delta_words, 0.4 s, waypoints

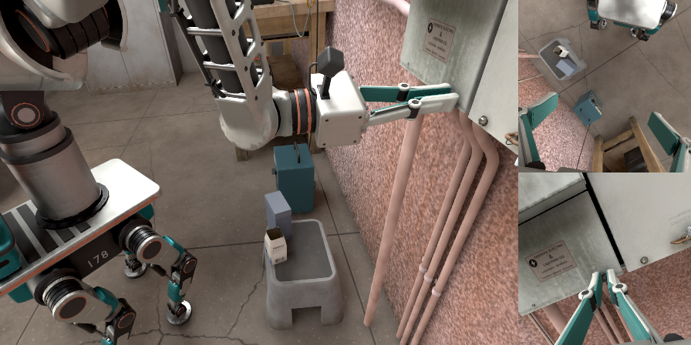R 237 200 417, 100 0 4, 4 21 -98, 10. L -240 144 982, 0 100 0, -74 0 67, 144. Camera 1129, -5 59 80, 100 9 0

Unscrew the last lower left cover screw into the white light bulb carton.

R right 0 tipnear 57 tipright 2 close 10 L right 0
